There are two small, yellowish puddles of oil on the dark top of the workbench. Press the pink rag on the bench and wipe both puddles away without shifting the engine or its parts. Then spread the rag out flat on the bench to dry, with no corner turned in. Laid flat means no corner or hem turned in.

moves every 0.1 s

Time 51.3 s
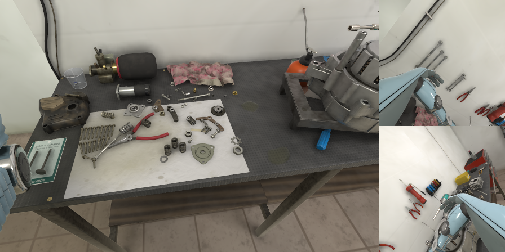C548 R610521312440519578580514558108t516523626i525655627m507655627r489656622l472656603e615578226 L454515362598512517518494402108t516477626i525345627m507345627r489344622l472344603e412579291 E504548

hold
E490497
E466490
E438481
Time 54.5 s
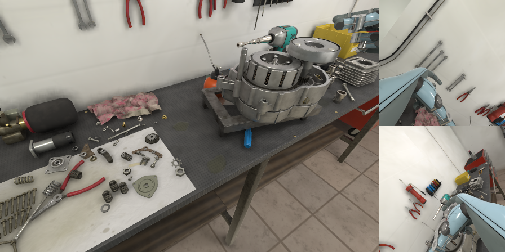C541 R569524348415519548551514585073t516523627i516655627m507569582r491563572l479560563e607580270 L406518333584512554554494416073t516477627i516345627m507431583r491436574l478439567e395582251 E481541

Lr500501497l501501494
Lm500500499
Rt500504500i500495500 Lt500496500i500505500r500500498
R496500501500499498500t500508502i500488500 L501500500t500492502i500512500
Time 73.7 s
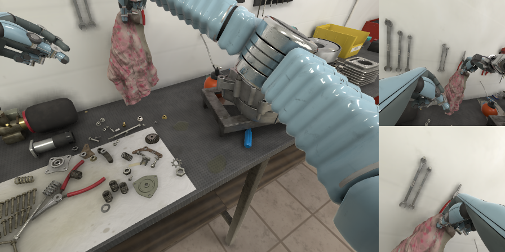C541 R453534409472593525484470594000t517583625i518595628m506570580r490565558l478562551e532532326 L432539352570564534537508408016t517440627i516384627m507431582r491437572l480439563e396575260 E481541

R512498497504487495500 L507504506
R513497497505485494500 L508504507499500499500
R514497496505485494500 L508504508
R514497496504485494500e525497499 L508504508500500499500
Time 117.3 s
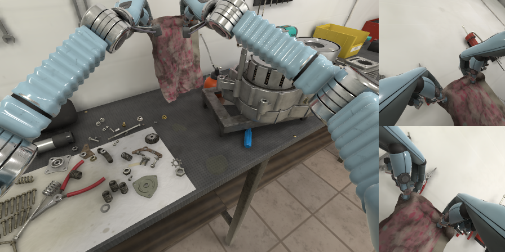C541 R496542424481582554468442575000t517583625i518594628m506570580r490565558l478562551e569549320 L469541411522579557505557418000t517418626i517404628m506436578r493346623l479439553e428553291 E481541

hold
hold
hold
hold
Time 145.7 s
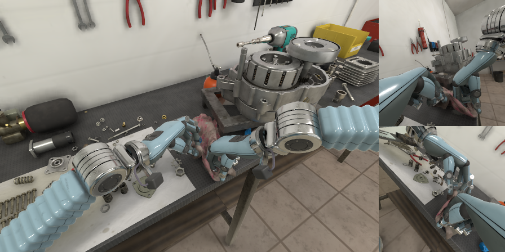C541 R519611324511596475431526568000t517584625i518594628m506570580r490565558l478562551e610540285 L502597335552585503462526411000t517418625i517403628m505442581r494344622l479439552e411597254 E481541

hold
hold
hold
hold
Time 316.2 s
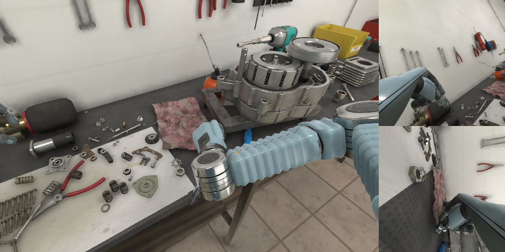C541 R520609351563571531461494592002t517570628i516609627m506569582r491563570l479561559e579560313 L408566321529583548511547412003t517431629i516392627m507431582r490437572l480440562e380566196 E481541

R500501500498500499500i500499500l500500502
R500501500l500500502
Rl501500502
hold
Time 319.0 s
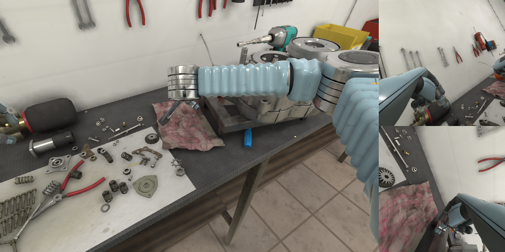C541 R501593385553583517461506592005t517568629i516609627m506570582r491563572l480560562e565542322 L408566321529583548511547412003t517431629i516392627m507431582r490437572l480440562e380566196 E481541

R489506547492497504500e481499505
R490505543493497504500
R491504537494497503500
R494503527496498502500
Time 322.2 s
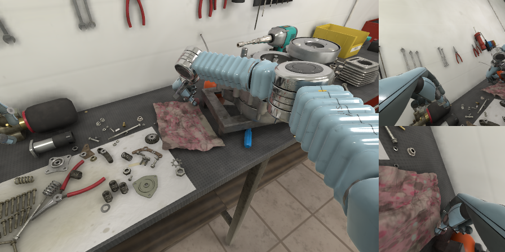C541 R501610410554584503447531579005t517568629i516609627m506570582r491563572l480560562e548548325 L408566321529583548511547412003t517431629i516392627m507431582r490437572l480440562e380566196 E481541

Rt499506497
Rt499506498
Ri500495500
hold
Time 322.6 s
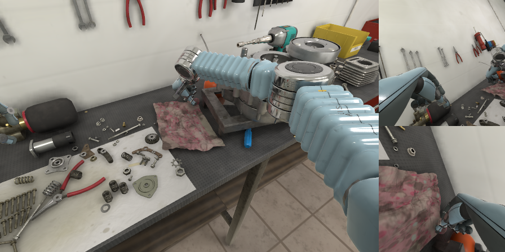C541 R501610410554584503447531579000t517573627i517606627m506569582r491563572l480560562e548548325 L408566321529583548511547412003t517431629i516392627m507431582r490437572l480440562e380566196 E481541

hold
Rt498497501i500495500
Rt498495502
Rt498494502i500495500
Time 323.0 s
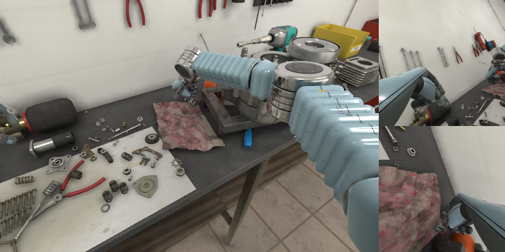C541 R501610410554584503447531579000t518574627i517603627m506567582r491563572l480560562e548548325 L408566321529583548511547412003t517431629i516392627m507431582r490437572l480440562e380566196 E481541

Ri501495500
hold
Ri501495500
Ri500495500
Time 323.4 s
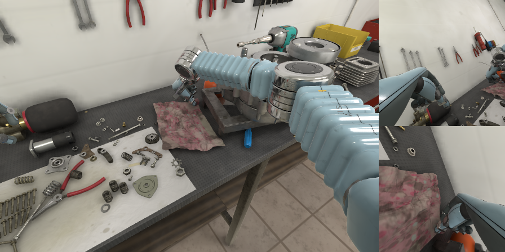C541 R501610410554584503447531579000t517571628i518600628m506567582r491563572l480560562e548548325 L408566321529583548511547412003t517431629i516392627m507431582r490437572l480440562e380566196 E481541

Ri500495500
Ri500495500
Ri501495500
Ri501494500
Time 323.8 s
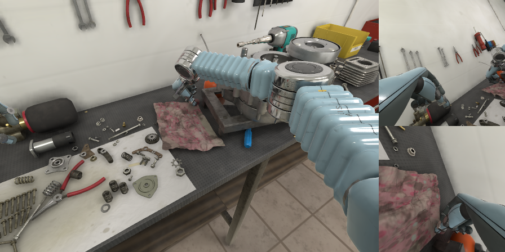C541 R501610410554584503447531579000t517571628i518597628m506567582r491563572l480560562e548548325 L408566321529583548511547412003t517431629i516392627m507431582r490437572l480440562e380566196 E481541

hold
Ri500498499
Rt499504497i500495498m501501498r500500498l500500499
Rt500511494i502487495m501500497r500500496l500500497
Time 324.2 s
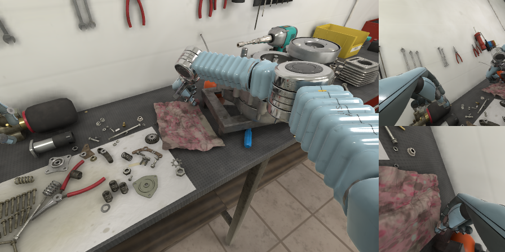C541 R501610410554584503447531579000t517572628i519593627m506567582r491563572l480560562e548548325 L408566321529583548511547412003t517431629i516392627m507431582r490437572l480440562e380566196 E481541

Rt500516491i503481492m501499496l501500496
Rt500517492i504479492m501499496r500500496
Rm500499496r499500496l501500497
R501500499m500499496r499500496l501500497
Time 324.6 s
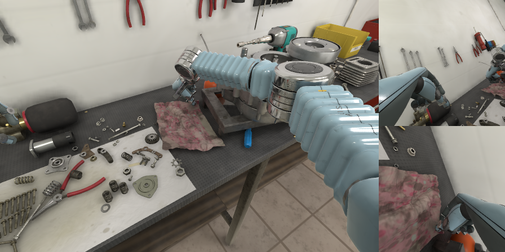C541 R501610410554584503447531579000t518574626i519589626m507567579r491562567l480561558e548548325 L408566321529583548511547412003t517431629i516392627m507431582r490437572l480440562e380566196 E481541

Rm500499496r499500496l500500497
R501501499m501499496r500500496l500500497
Rm501499496r500500496l500500497
R501500499m500499496r500500496l500500497
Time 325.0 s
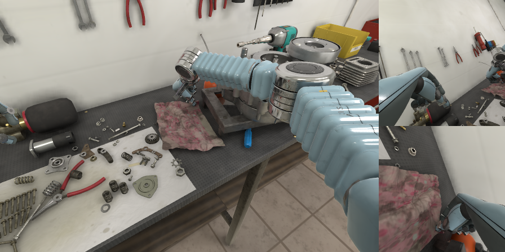C541 R501610409554584503447531579000t518574626i519589626m507567578r491562562l479561554e548548325 L408566321529583548511547412003t517431629i516392627m507431582r490437572l480440562e380566196 E481541

R501500499m500499496r499501497l500501497
Rm500499496
Rm500499496r499502498l500501498
R501500499m500499496
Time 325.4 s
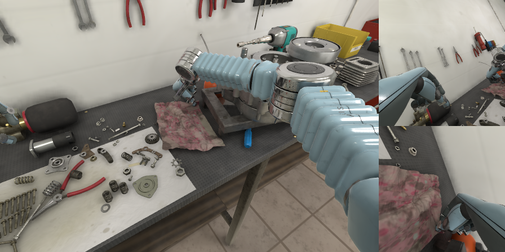C541 R501610409554584503447531579000t518574626i519589626m507567575r490562559l478562551e549548325 L408566321529583548511547412003t517431629i516392627m507431582r490437572l480440562e380566196 E481541

Rm500499496r500502499
Rm500500496r500502499
Rm500500496
Rm500500496
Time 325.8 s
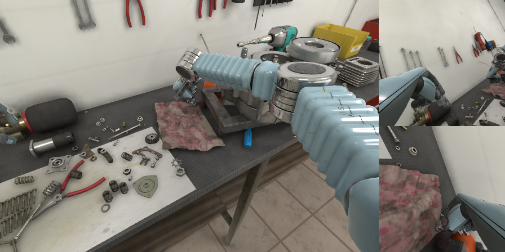C541 R501610409554584503447531579000t518574626i519589626m507567571r490564558l478562551e549548325 L408566321529583548511547412003t517431629i516392627m507431582r490437572l480440562e380566196 E481541

Rm500500496
hold
Rm500501497
hold
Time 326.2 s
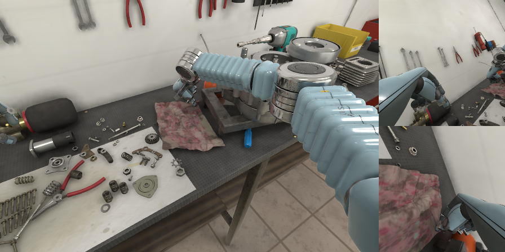C541 R501610409554584503447531579000t518574626i519589626m507568568r490565558l478562551e549548325 L408566321529583548511547412003t517431629i516392627m507431582r490437572l480440562e380566196 E481541

R500499500
R499498501
R499496502501500500500
R499494502502500500500
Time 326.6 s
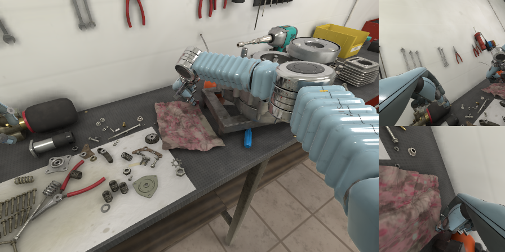C541 R501610409554584504447531579000t518574626i519589626m507569567r490565558l478562551e548548325 L408566321529583548511547412003t517431629i516392627m507431582r490437572l480440562e380566196 E481541

R498492502504500500500
R497490502505500500500
R496489502506499501500
R496488503507499501500
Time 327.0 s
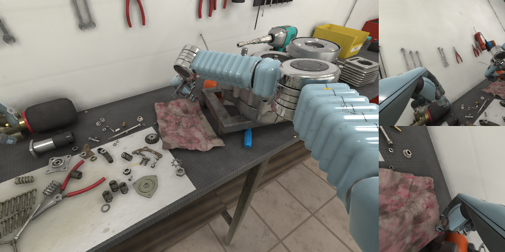C541 R499605411554584510446524581000t518574626i519589626m507569567r490565558l478562551e550546325 L408566321529583548511547412003t517431629i516392627m507431582r490437572l480440562e380566196 E481541

R496488503507499500500
R496488502507499500500
R497490502506499501500
R498493502504499501500
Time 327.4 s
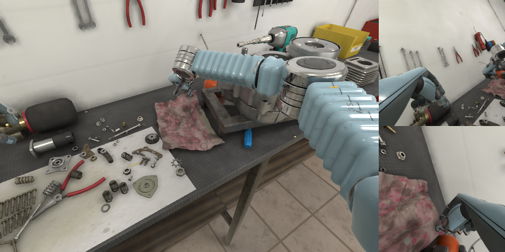C541 R498600413553582520445516582000t518574626i519589626m507569567r490565558l478562551e552545325 L408566321529583548511547412003t517431629i516392627m507431582r490437572l480440562e380566196 E481541

R499496501502500500500
hold
hold
hold
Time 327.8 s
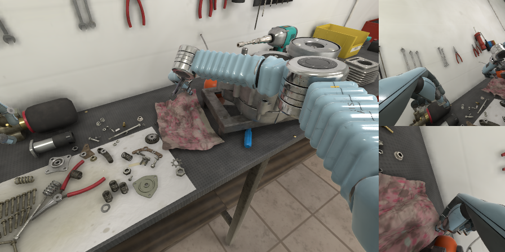C541 R497599413553582521445514582000t518574626i519589626m507569567r490565558l478562551e552545325 L408566321529583548511547412003t517431629i516392627m507431582r490437572l480440562e380566196 E481541

R500502500
R500504501498500500500
R500507502496500500500
R499510503495501501500
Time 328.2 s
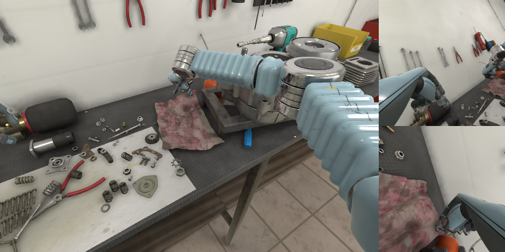C541 R497601413553583519445517582000t518574626i519589626m507569567r490565558l478562551e550546325 L408566321529583548511547412003t517431629i516392627m507431582r490437572l480440562e380566196 E481541

R500513503494501501500
R500514503494501500500
R500513504494501500500
R499511503495500500500
